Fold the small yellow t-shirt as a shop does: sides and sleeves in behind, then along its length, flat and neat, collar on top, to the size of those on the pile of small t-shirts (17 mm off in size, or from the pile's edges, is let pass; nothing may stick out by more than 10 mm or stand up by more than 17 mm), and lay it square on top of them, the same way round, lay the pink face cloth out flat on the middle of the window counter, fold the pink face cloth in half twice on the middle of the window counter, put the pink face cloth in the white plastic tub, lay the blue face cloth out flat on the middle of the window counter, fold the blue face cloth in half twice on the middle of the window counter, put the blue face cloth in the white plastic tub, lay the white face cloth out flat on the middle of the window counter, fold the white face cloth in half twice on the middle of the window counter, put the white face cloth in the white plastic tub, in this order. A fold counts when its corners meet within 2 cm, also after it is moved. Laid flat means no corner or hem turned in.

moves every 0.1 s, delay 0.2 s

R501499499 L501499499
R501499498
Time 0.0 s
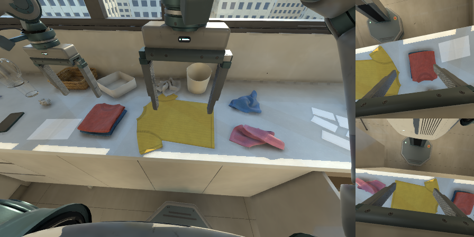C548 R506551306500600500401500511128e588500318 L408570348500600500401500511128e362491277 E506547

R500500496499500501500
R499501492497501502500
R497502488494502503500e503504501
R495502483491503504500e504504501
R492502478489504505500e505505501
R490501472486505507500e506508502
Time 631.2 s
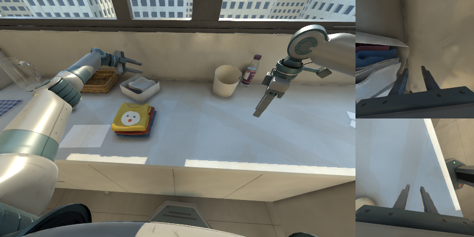C548 R591590341500600500442500419036e652535283 L439595460567549556491431572045e397561336 E506548

hold
hold
hold
hold
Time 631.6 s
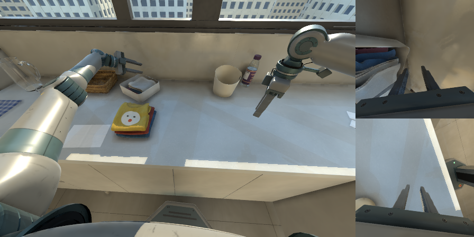C548 R591590341500600500442500419036e652535283 L440595460568548555492430571045e402561338 E506548

hold
L502498497
hold
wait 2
L502499494502500503500
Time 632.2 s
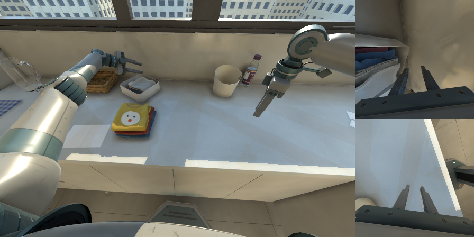C548 R591590341500600500442500419036e652535283 L440595460568548555492430571045e402561338 E506548

L503500490504501507500
L504501486506503512500
L504501484507504514500
L505502484508504517500e478494489
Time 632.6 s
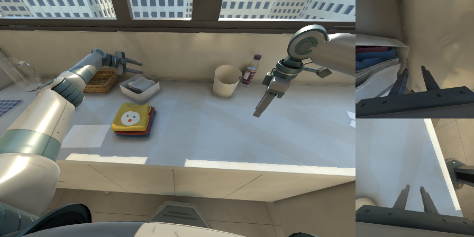C548 R591591341500600500442500419036e652535283 L440596459567549556494429570045e398562336 E506548

L505504485509505518500e480490488
L505505486510505519500
L503507488510505519500
L502507492510505518500
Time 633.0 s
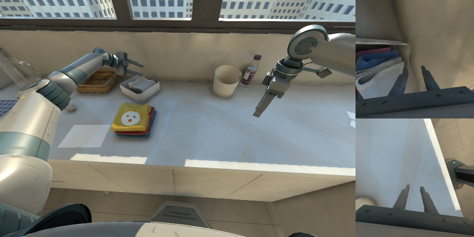C548 R591590341500600500442500419036e652535283 L442597455559556558511423563045e388561331 E506548

L501507495508504515500
L500508497505503510500
L499507498
L499507498
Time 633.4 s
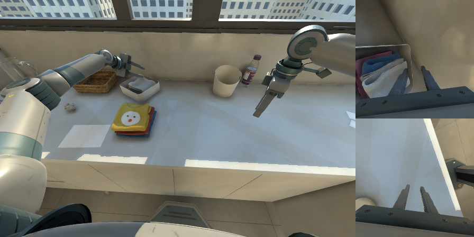C548 R591591341500600500442500419036e652535284 L443600452550561562531421553045e384558328 E506548

L499506499
L499504499
hold
hold
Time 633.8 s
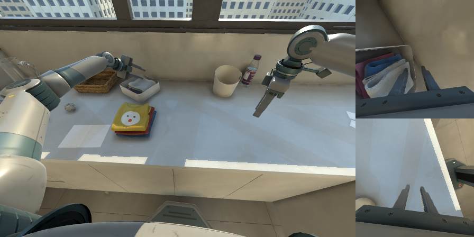C548 R591591341500600500442500419036e652535284 L442602452548562562535421551045e384559328 E506548

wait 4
L499499499
hold
hold
hold
L502495502499500502500
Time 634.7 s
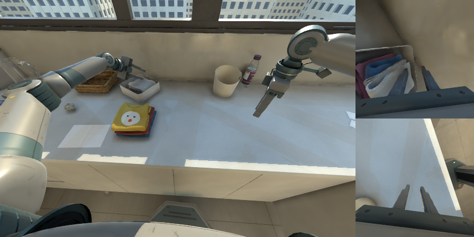C548 R591591341500600500442500419036e652535284 L442603452549562562535421551045e384559328 E506548

L504492505498501504500
L507489508496502506500
L509490510495502507500
L510491513495502508500
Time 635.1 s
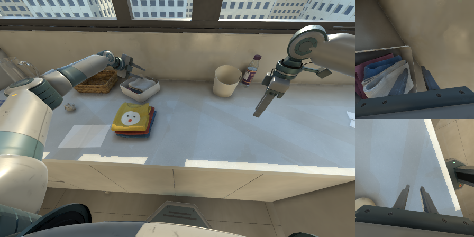C548 R591591341500600500442500419036e652535284 L443602453547564561537423552045e386558329 E506548

L510494514495502509500
L510495514495503510500
L510497513495502510500
L509497512495502508500
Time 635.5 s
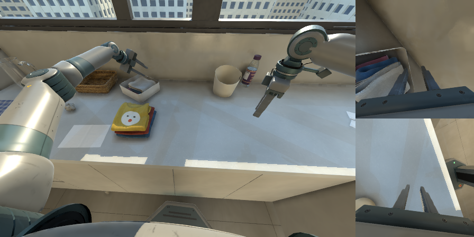C548 R591591341500600500442500419036e652535283 L446600458543571555546430555045e396554336 E506548

L508498509496501507500
hold
L502498501
L499499498500500501500
